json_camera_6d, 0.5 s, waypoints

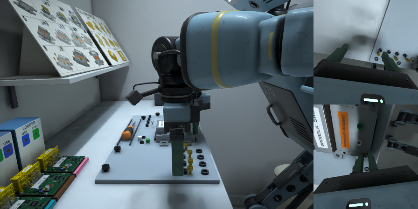R 116 87 733, 4 97 23, 95 -10 28, 15. L 43 109 468, 4 97 23, 6 -23 97, 101. Base. Camera 308, -4 -97 -23
{"right": {"position": [0.116, 0.087, 0.733], "rotation": [-0.299, -0.207, 0.931, 0.953, -0.102, 0.284], "gripper": 0.015}, "left": {"position": [0.043, 0.109, 0.468], "rotation": [-0.997, 0.022, 0.072, 0.065, -0.231, 0.971], "gripper": 0.101}, "base": [0.000, 0.000, 0.000]}

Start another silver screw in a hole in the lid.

{"right": {"position": [0.114, 0.074, 0.731], "rotation": [-0.294, -0.204, 0.934, 0.955, -0.104, 0.278], "gripper": 0.015}, "left": {"position": [0.043, 0.108, 0.468], "rotation": [-0.997, 0.020, 0.073, 0.066, -0.233, 0.970], "gripper": 0.101}, "base": [0.000, 0.000, 0.000]}
